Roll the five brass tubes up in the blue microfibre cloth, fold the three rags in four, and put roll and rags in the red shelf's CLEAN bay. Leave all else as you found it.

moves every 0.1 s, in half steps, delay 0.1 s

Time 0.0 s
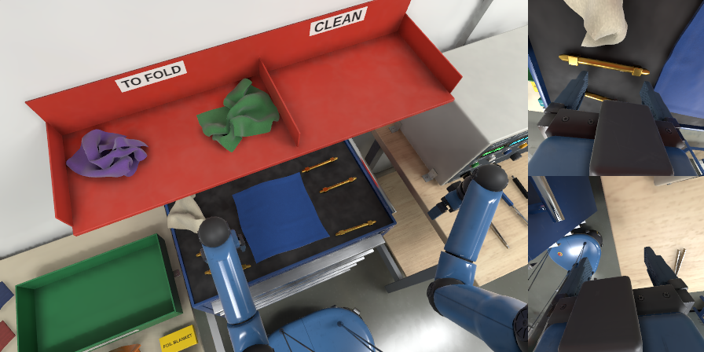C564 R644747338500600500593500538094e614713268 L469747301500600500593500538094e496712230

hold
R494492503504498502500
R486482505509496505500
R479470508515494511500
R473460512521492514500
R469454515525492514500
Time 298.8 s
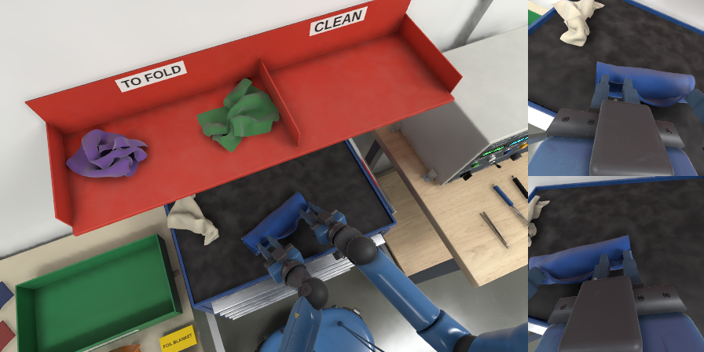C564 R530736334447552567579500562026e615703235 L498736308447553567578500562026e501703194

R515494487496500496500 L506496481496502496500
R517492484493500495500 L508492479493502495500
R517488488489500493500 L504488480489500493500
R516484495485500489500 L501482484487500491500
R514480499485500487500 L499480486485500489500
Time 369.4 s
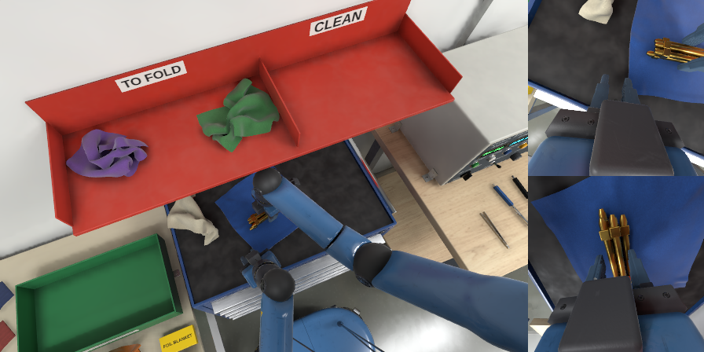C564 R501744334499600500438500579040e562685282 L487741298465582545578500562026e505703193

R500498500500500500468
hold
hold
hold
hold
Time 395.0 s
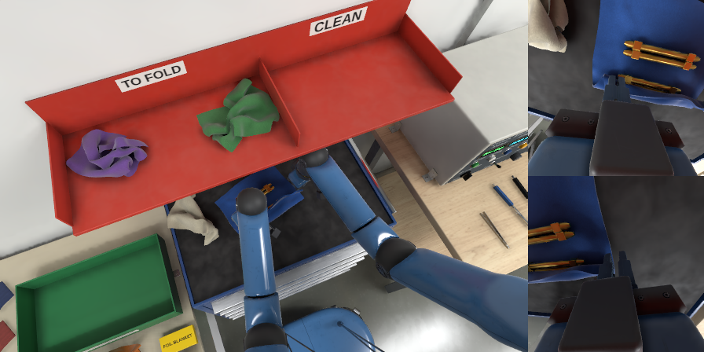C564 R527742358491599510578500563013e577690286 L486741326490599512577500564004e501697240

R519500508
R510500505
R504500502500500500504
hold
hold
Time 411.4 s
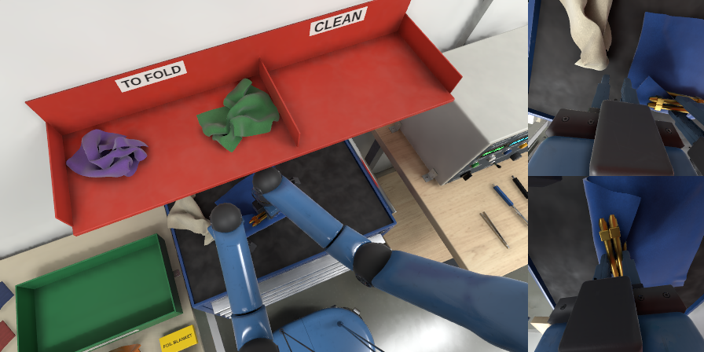C564 R501743334500600500438500579024e562685282 L469740317487598516578500563024e497699233

hold
hold
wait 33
R498500504
R495500509
R491498513
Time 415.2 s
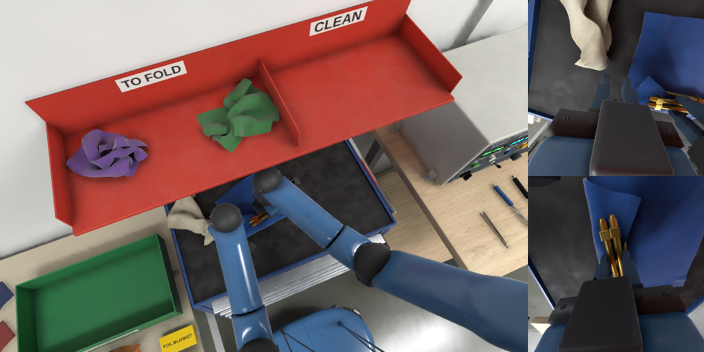C564 R501743334500600500438500579024e562684282 L469740317487598516578500563024e497699233

R489496515
R489494515504500502500
R491490511509500505500
R494484505515500513500
R500480500520500516500 L502498498
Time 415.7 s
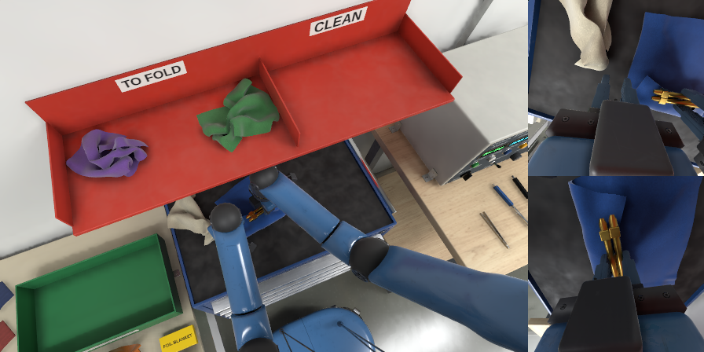C564 R498742338498600503438497579024e560682284 L469740318487598516578500563024e497699233

R507480491517500513500 L502498498502500502500
R513482483511500509500
R518488476 L500500500500500500500
R520494474 L500500500
R522500472496500496500
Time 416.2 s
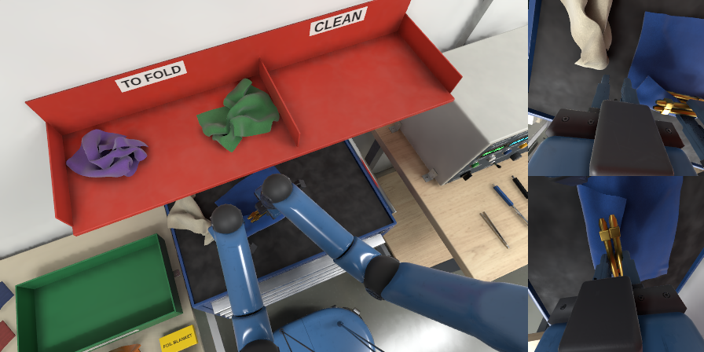C564 R501737335488598515440480577024e569691276 L469740317486598516578500563024e498700232

R523504470491500493500
R520504472491500493500
R514502481493500495500
R509500489
hold
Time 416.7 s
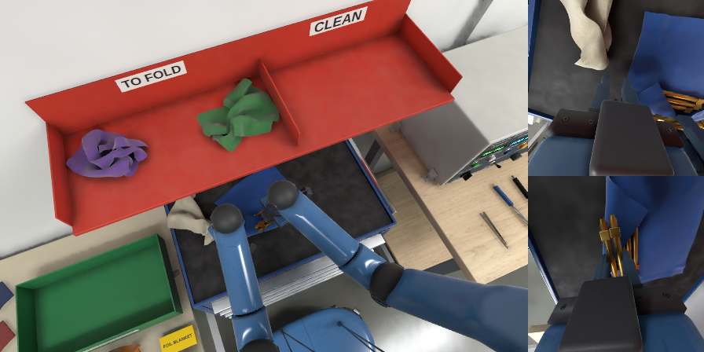C564 R506738328492599510439488578024e572693273 L469740317487598516578500563024e498700232

R500500500
hold
hold
hold
hold
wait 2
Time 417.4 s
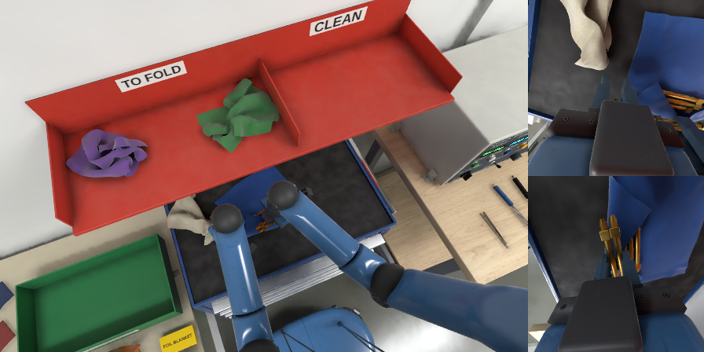C564 R506738327493599509439488578024e572694273 L469740317487598516578500563024e498700232

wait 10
R497498506502500502500
R491498515504500504500
R486498523504500504500
R485496529506498503500
R495496533507498505500
R507498536507500505500
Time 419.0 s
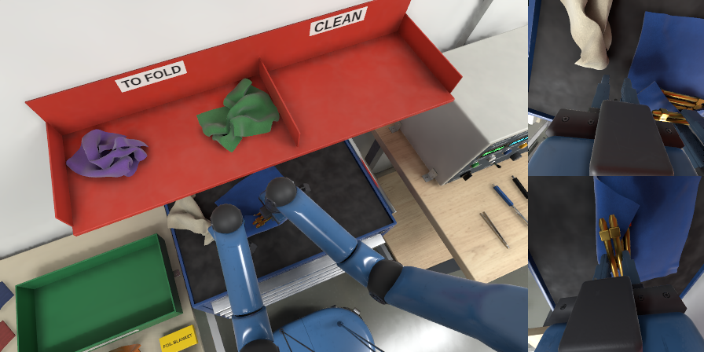C564 R504737332490599513439484577024e570692274 L469740317487598516578500563024e498700232

R524498540
R538498541
R546498542502500502500
R548500540
R551500534
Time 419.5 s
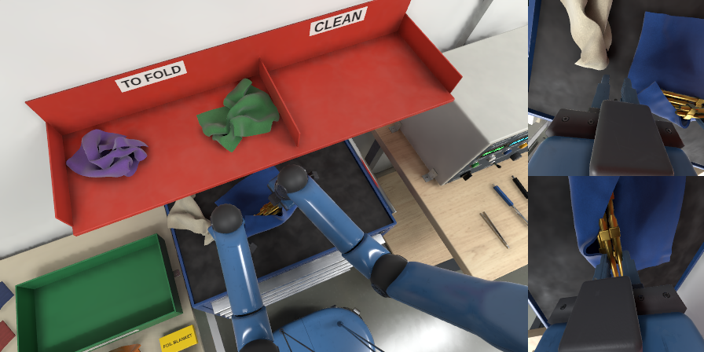C564 R511737343487598516439479577024e574692278 L469740317487598516578500563024e498700232

R555500529500500498500
R556500525
R556500523498500498500
R546500520
R533502515
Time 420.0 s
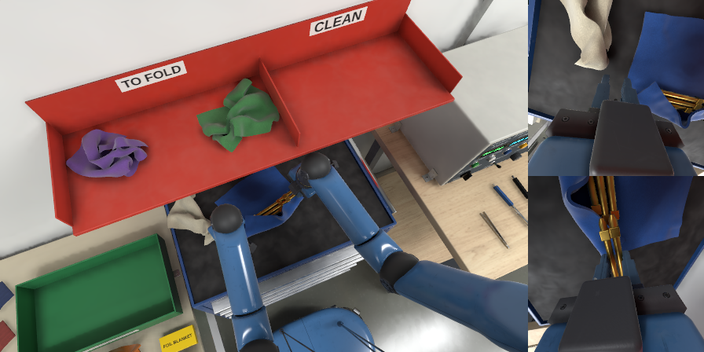C564 R526737352488598515439480577024e580694279 L469740317487598516578500563024e498700232

R519502508
hold
hold
hold
hold
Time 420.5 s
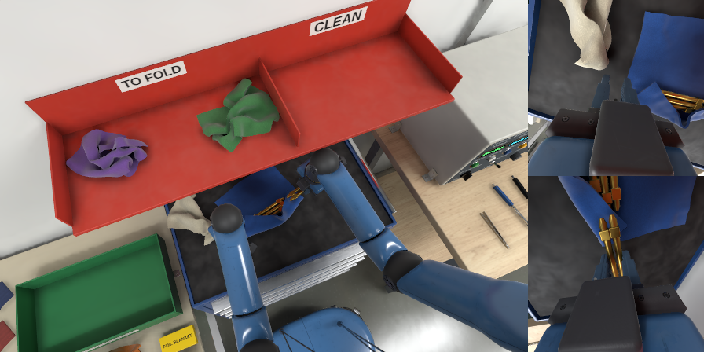C564 R530738354488598515439481577024e582694280 L469740317487598516578500563024e498700232

hold
hold
hold
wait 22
R509500485498500498500
R517504470494500497500
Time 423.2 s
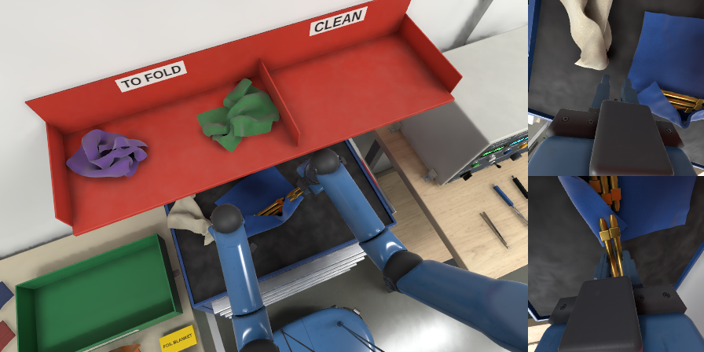C564 R530738354488598515439481577024e582694280 L469740317487598516578500563024e498700232

R524508456491502493500
R529510445489502491500
R521510442489500491500
R511512443489500493500
R497514442491500495500
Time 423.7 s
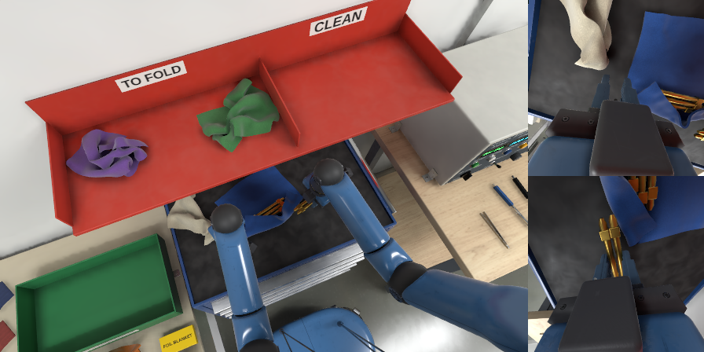C564 R536740342495600507439491578024e585698274 L469740317487598516578500563024e498700232

R483514443493500495500
R475514444493500495500
R471512446494500497500
R463508451496500498500
R456506456
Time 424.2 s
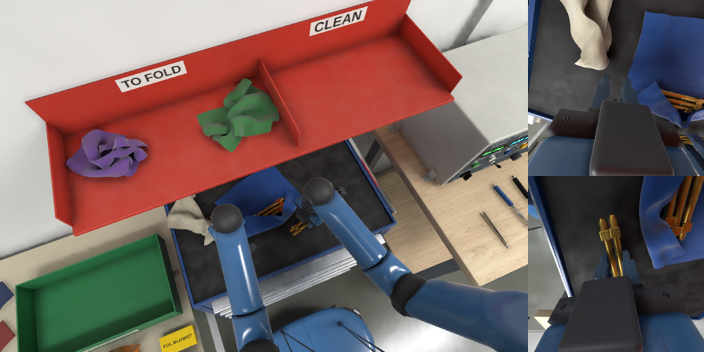C564 R532744326500600501439499579024e585699267 L469740317487598516578500563024e498700232

R452504460
R452504462
R459502468
R470500477
R485500487
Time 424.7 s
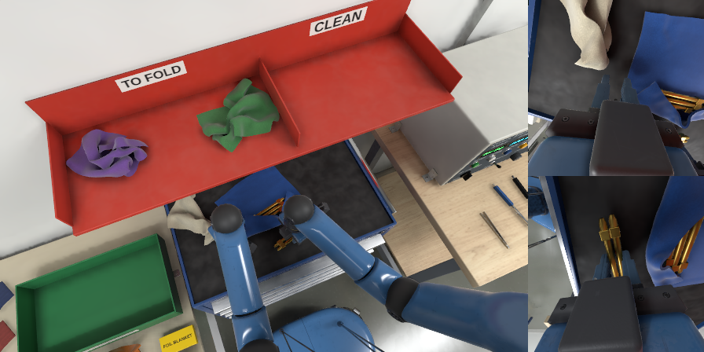C564 R520746315500600500439500579024e581699265 L469740317487598516578500563024e498700232

hold
hold
hold
hold
hold
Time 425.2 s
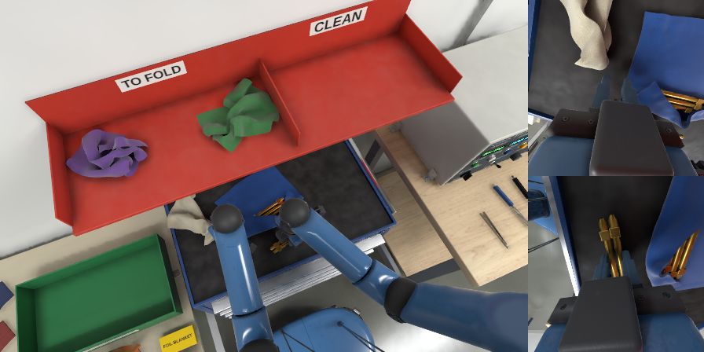C564 R518746314500600500439500579024e580699265 L469740317487598516578500563024e498700232

hold
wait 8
R496498504
R491498509
R487498513
R485496517
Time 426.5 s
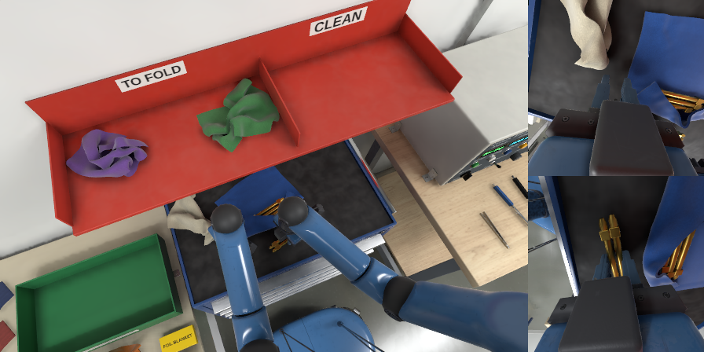C564 R516746315500600500438500579024e579698266 L469740317487598516578500563024e498700232

R484496520500500498500
R484496520
R484494520
R485492517
R485488517
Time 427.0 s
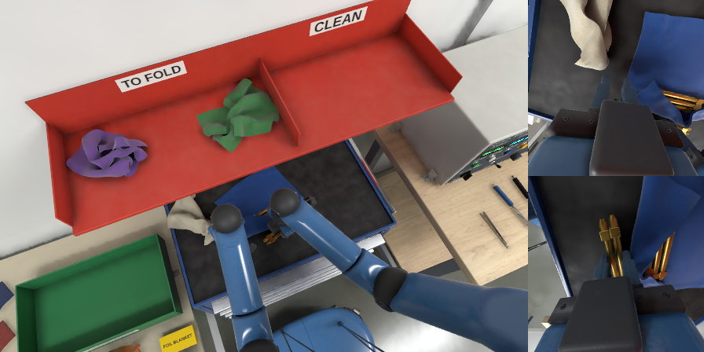C564 R512745320501600500438501579024e574695270 L469740317487598516578500563024e498700232

R485486517
R487490517
R485494517500498500500
R484496520
R484496520
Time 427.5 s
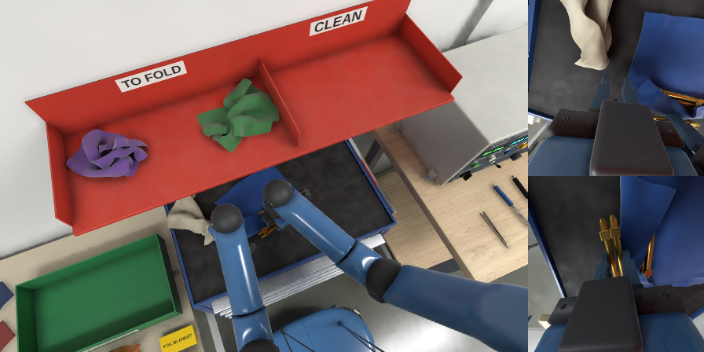C564 R508743325501600500438501578024e570692275 L469740317487598516578500563024e498700232

R486498519
R486498519
R487498515
R491498511
R496500504
